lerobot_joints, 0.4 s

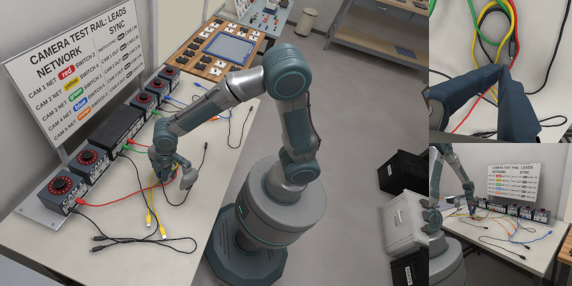R joints 0 24 114 -1 41 -51, 515 0 35, 1 -1 -100, -79 61 -2, 3. Torso joints 56. Base. Camera 483 512 842, -16 -65 -74, -98 5 17
{"j1.pos": -0.4, "j2.pos": 23.7, "j3.pos": 114.5, "j4.pos": -1.3, "j5.pos": 40.9, "j6.pos": -50.6, "grip.pos": 3, "t1.pos": 56.0, "forward.pos": 0.0, "left.pos": 0.0, "turn_left.pos": 0.0}

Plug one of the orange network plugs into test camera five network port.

{"j1.pos": -1.4, "j2.pos": 24.7, "j3.pos": 116.8, "j4.pos": -4.6, "j5.pos": 35.4, "j6.pos": -45.0, "grip.pos": 7, "t1.pos": 56.0, "forward.pos": 0.1, "left.pos": 0.0, "turn_left.pos": 0.0}
